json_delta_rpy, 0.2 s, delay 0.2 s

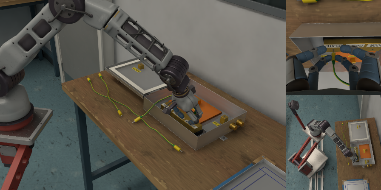R 326 -705 73, 29 -29 -91, 70 72 0, 30, tips 18 -23 130, 18 23 131, -18 11 147, -18 -11 147. Base. Camera -618 -659 758, 84 12 -54, 15 -99 2

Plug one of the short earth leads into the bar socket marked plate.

{"arm": {"position": {"x": 1.4, "y": -0.8, "z": -1.5}}}
